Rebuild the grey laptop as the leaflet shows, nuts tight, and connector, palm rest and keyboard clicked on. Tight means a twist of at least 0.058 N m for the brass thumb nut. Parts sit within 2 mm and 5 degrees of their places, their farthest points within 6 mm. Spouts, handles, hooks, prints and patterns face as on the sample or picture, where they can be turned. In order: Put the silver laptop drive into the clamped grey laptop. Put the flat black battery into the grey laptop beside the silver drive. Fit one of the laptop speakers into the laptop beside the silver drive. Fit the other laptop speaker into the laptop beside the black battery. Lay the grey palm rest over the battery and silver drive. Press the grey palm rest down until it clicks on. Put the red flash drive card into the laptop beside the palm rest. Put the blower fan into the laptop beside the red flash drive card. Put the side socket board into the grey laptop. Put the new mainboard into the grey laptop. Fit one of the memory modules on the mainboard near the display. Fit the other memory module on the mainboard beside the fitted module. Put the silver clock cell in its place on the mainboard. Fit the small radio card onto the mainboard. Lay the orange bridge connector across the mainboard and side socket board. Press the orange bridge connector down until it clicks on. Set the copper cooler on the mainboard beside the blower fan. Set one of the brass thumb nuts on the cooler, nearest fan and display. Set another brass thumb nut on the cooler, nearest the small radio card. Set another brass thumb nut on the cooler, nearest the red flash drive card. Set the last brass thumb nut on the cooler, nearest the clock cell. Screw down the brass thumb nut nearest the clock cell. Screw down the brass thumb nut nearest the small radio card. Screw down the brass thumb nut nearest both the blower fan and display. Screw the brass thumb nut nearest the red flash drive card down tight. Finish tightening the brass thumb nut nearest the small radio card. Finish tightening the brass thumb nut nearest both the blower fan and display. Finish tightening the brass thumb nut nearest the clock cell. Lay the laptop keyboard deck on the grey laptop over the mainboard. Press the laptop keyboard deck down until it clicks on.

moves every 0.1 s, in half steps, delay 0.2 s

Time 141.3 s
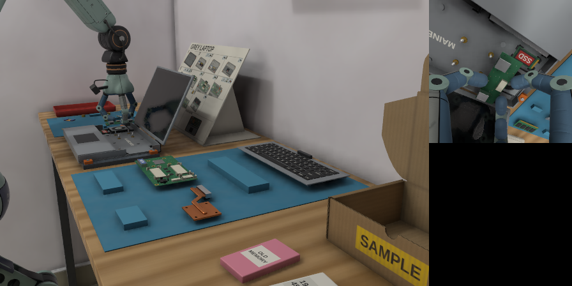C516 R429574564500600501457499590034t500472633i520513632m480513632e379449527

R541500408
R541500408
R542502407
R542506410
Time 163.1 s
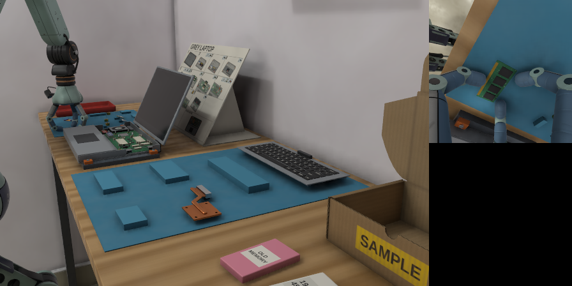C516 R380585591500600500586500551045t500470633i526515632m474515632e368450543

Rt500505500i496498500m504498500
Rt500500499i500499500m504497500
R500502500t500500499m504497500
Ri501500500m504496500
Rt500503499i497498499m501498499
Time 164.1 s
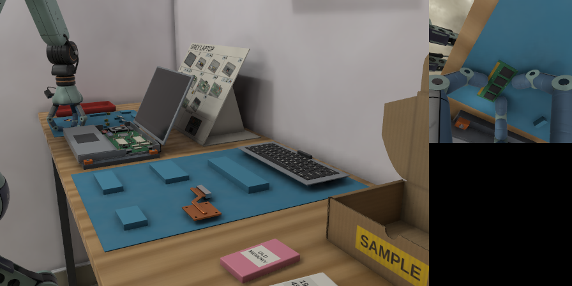C516 R380585591499600500586501551036t500472633i521514632m480513633e368450543

R500500500
R501496499
R507490496501500499500
R515482489
R528472477502502496500
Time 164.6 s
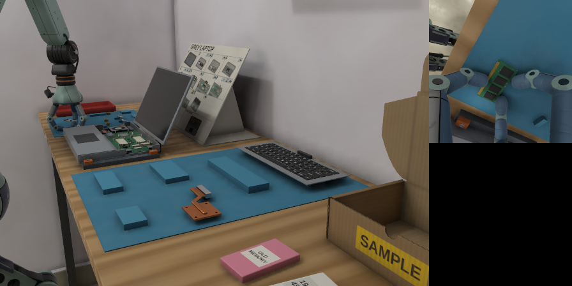C516 R380584591500600500586500551035t500472634i522513632m480513633e368450541

R543462466502502493500
R557458459505502493500
R569456451505504493500
R575460445503504492500
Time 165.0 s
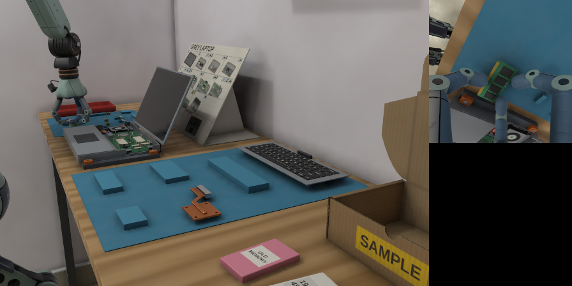C516 R389576584504600503586496550035t500472634i522513632m480513633e367445532

R576470444502502490500
R578480443505504490500
R580488443505504490500t500504498i499497499m500497499
R582496441502504490500
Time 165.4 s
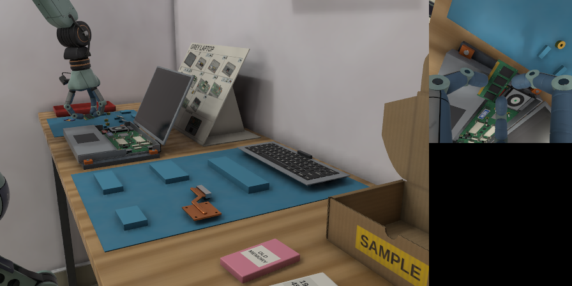C516 R407569572510599506587488547035t500472634i522513632m480513633e365442521

R585502439502504490500
R585506439505504490500
R585508439505504490500
R582512441503502489500
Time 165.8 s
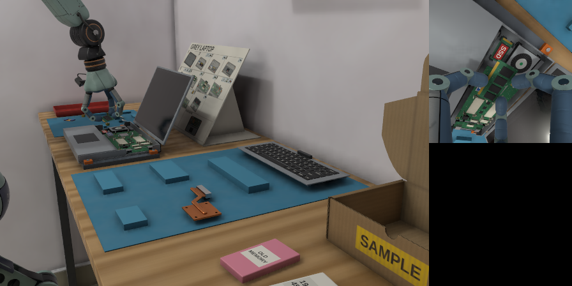C516 R425569559516598509588481544035t500472634i522513632m480513632e367442518

R579516444502502490500
R569518451503504492500
R554518461
R536514475500502494500
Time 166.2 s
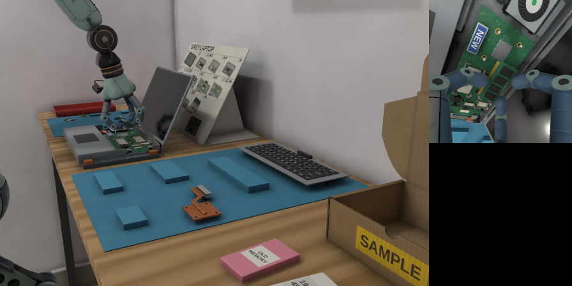C516 R442572546523597511587474542035t500472634i522513632m480513632e374445518

R520512487
R509508495500500497500
hold
hold
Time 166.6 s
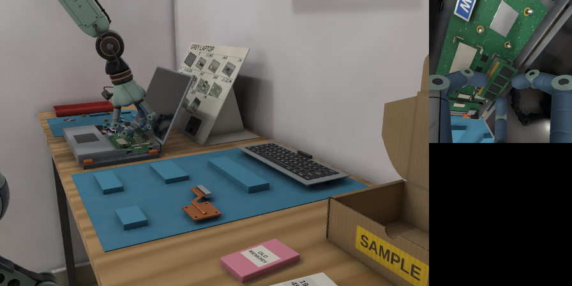C516 R447574543525596512587472541035t500472634i522513632m480513632e378446518

hold
R500502500499500501500
R500506500497500503500
R500508500497498503500
R500510500
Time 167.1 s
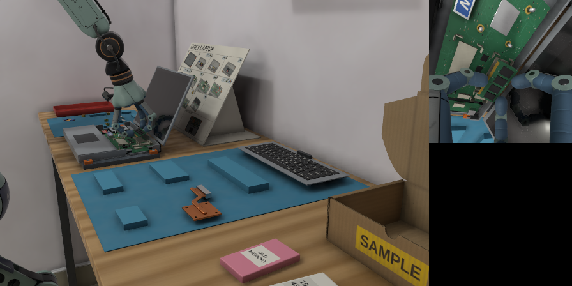C516 R447575542525596511587473541035t500472634i522513632m480513632e379447519

R500510500
R499510499
R500508500
R500506500
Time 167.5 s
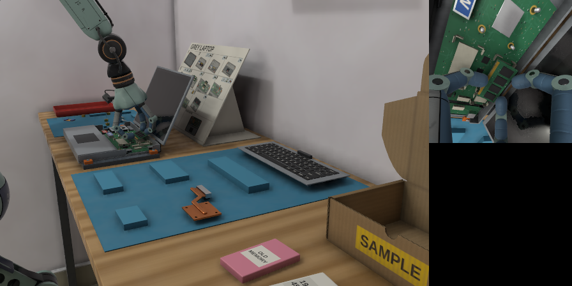C516 R447577542524597510587474542035t500472634i522513632m480513632e381448519

R500506500
R500508500
R500500500
hold
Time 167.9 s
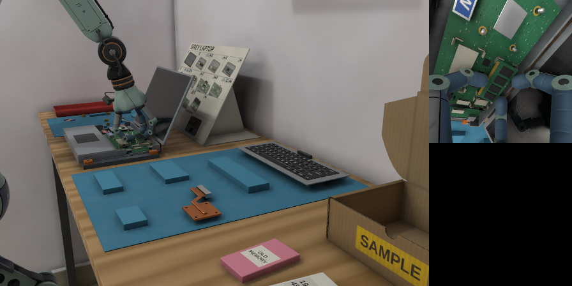C516 R447578542524597510587474542035t500472633i522513632m480513632e382448520

hold
hold
hold
hold
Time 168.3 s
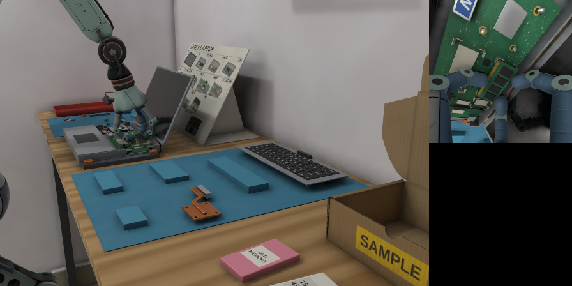C516 R447578542524597510587474542035t500472633i522513632m480513632e381448519

Rt500502499i500498500m500498500
Rt500501500i500499500m500499500
Rt500498500i502501500m498501500
Rt500496500i504502500m496502500
Rt500494500i505503500m494503500
Ri504502500m495502500
R500498500t500497499m496501500
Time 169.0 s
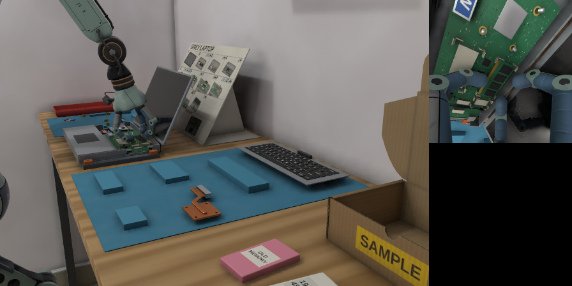C516 R447578542524597510587474542041t500470633i524515632m478514632e381448519

R500492500
R500486500t500501499
R500482500t500502500
R500482500
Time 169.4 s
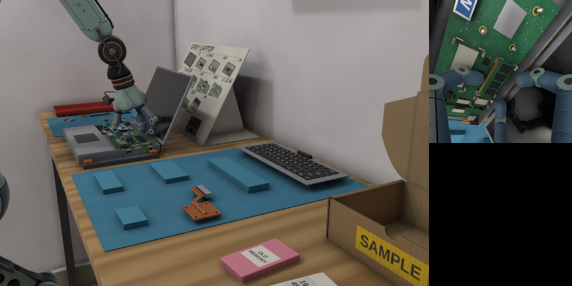C516 R447577542524597510587474542048t500466632i527516633m473516632e380447519

hold
R500498500t500501500
hold
hold
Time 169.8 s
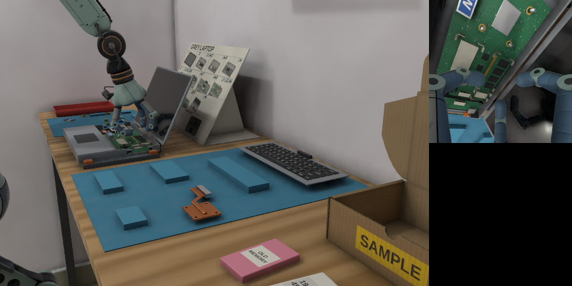C516 R447574542524597510587474542047t500468632i527516633m473516632e378446518

R495490507500500503500
R491480514t500499501i500499500
R483468526497502503500t500502500i497498499m503498499
R474460540498502504500t500500501i500499500m500499500
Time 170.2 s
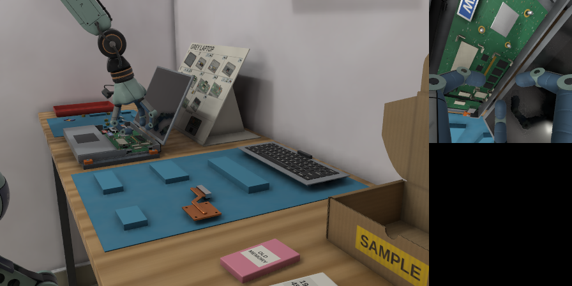C516 R446572544523597510587475542047t500468633i527516633m473516632e377446518

R465462557498502504500t500501499
R456468567497502506500m499501501
R450480578497502508500i501501500
R447492584498502507500
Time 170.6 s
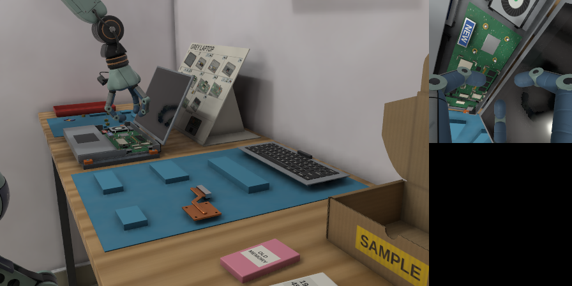C516 R438564556520598508589479541045t500469632i527515632m473515632e370443519

R447498587498500507500t500500501
R444500587498500507500
R444500587498502507500
R445500585498502507500
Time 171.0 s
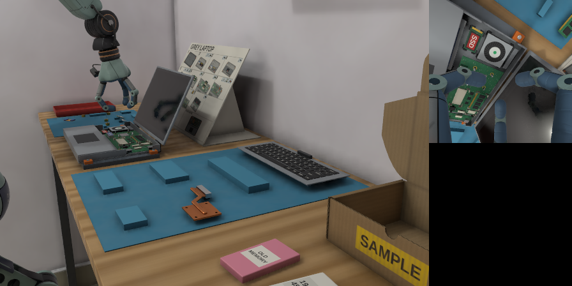C516 R426562575515599505590484541046t500469633i527516632m473516633e370444524

R454500586500502508500
R465500583500502508500
R492500575498500507500
R521500565498500507500
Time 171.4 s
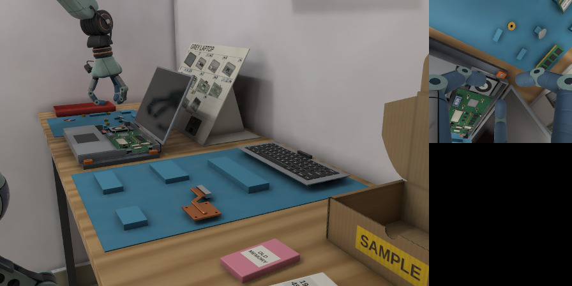C516 R416562593510599503591490539046t500469633i527516632m473516633e371447533

R554504553498502507500
R576512544498502507500
R579526539498502507500
R571540533500502506500
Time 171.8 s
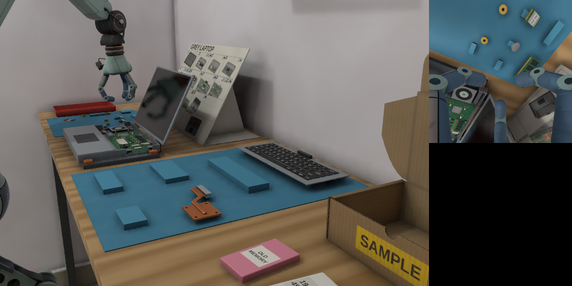C516 R426564606504600501592496539046t500469633i527516632m473516633e380456544

R558548525500500503500
R543548517500500503500
R526538511
R513522505
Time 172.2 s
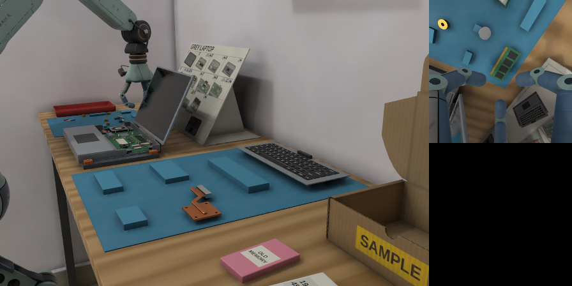C516 R438573611500600500593500538046t500469633i527516632m473516633e390468552

R504512502500500500500
hold
hold
hold
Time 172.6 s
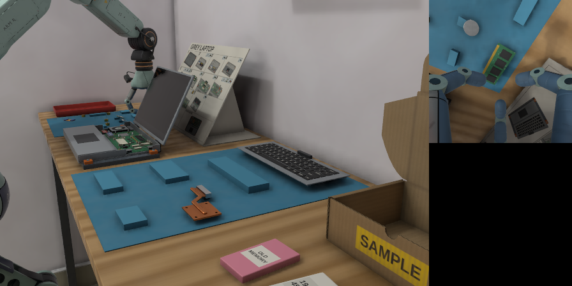C516 R440577612500600500593500538046t500469633i527516632m473516633e392471554

R496502504
R491508508
R488516511
R487520509
R490522507
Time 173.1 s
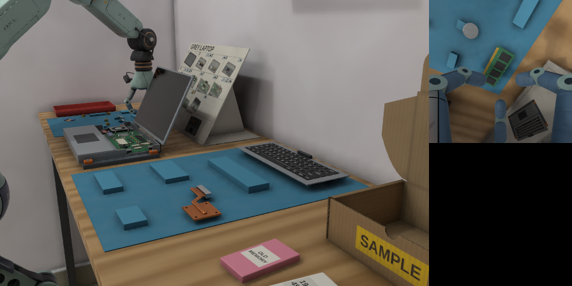C516 R439578613500600500593500538046t500469633i527516632m473516633e391471555

R494520505
R497514503
R499508501
hold
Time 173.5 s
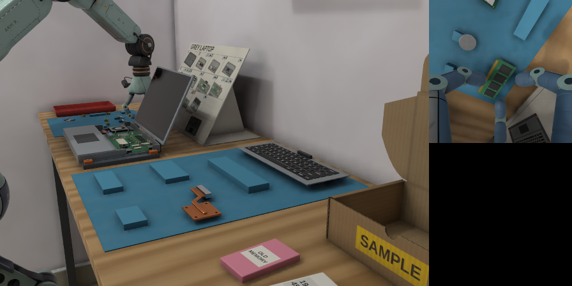C516 R437582615500600500593500538046t500469633i527516632m473516633e392473557

hold
hold
Rt500503500i496498501m505497500
Ri496498501
Rt500506500i496498500m505497500
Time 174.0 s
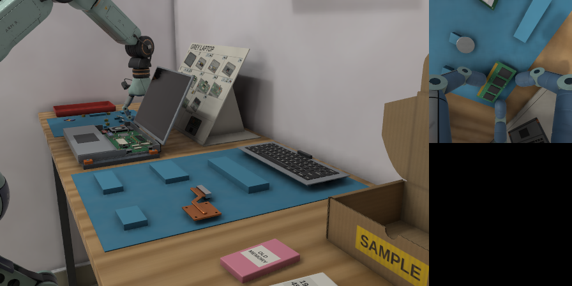C516 R437583615500600500593500538044t500470633i527515633m474515633e392473557

Rt500506500i495497500m505497500
Rt500500499i495497499m501499499
Rt500499499m500499499
Ri495496499
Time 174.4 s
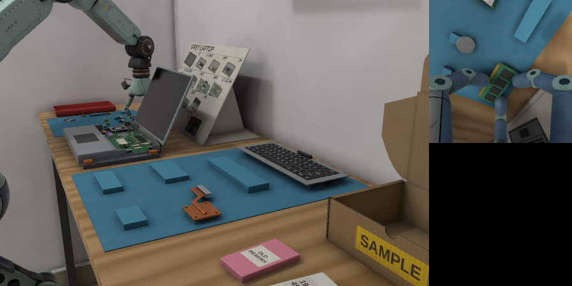C516 R437583615500600500593500538036t500474634i522513633m479513634e392473557

Ri495497500
Ri496497500
Ri495497499
Ri495496499
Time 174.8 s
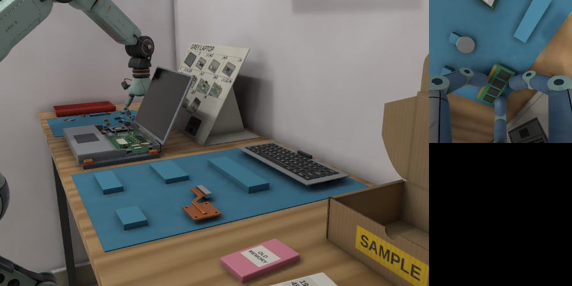C516 R437583615500600500593500538033t500472633i517511633m478513633e392473557

Ri495496499
Ri495496499
Ri495496499
Ri495495499
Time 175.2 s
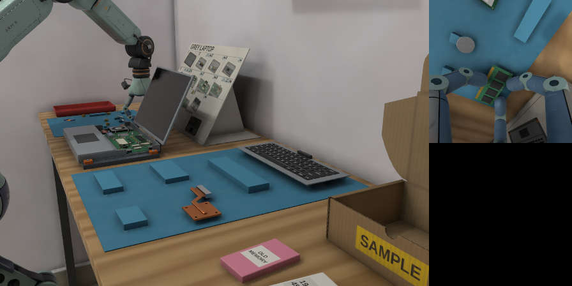C516 R437583615500600500593500538031t500471634i514510634m478512633e392473557

Ri495495499
Rt500497500i494495498
Ri494494498
Ri494494498
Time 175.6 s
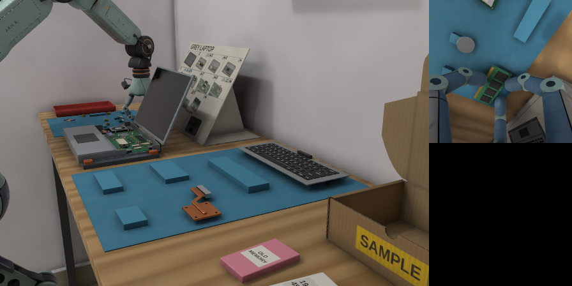C516 R437583615500600500593500538030t500469634i511508635m478512633e392473557

Ri495495498
Rt500503499i497497497m503498499
hold
hold
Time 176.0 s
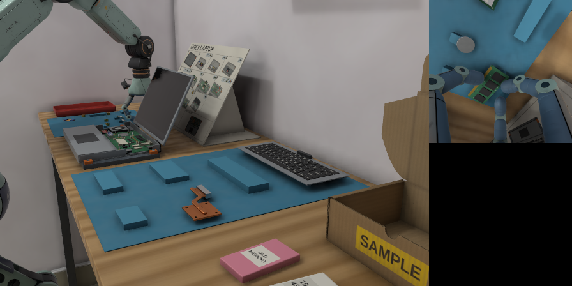C516 R437583615500600500593500538029t500466634i506506634m479512632e392473557

Ri499497497
hold
hold
R500498500
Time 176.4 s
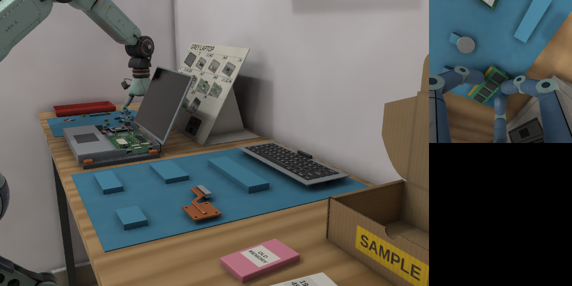C516 R437583615500600500593500538027t500466634i506506632m481511632e392473557

R497492497
R485484492
R471478486
R451470477500498500500
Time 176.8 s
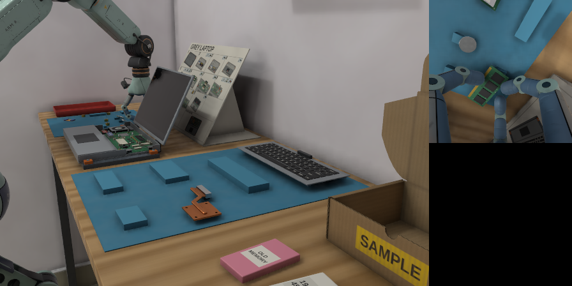C516 R435581614500600500593500538026t500467634i506506632m481511632e391471556

R439464466
R443464449
R456466434499498501500
R481474420
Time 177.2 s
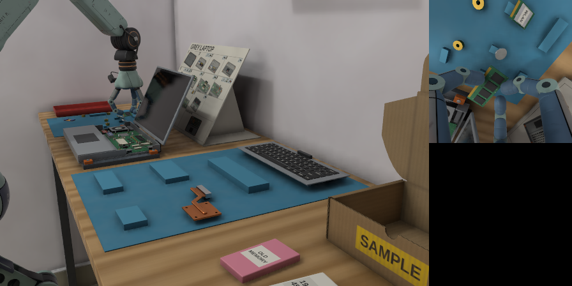C516 R424574606500600500592500539026t500467634i506506632m481511632e383460548

R503484408498498504500
R519492399
R526498398
R529500395
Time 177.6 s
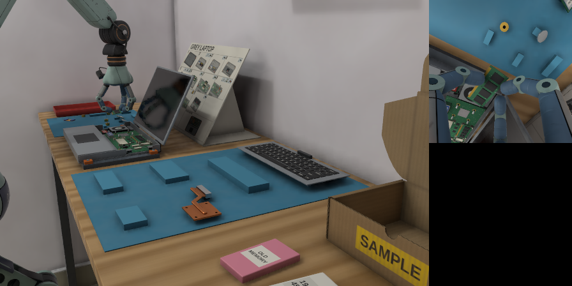C516 R423570587499600500592501540026t500467634i506505632m481511632e379452536

R527502394499498501500
R527506394
R527510396
R526512401497500503500
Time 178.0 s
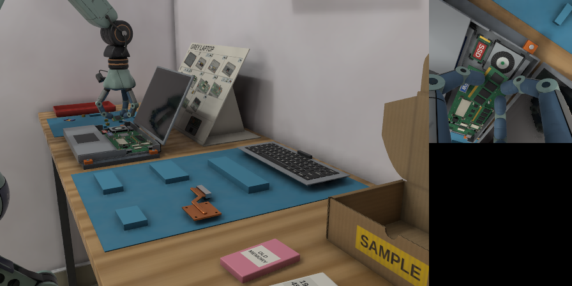C516 R429570563498600500591502541026t500467634i506505632m481511632e378448526

R525516403497498503500
R522518420
R517516438
R509514465
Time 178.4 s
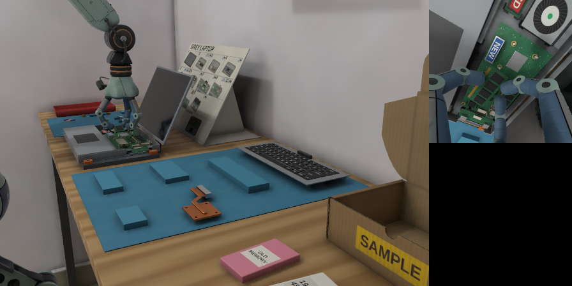C516 R434574543497600500591503541026t500467634i506505632m481511632e380448521

R504510483
R503506494
hold
hold
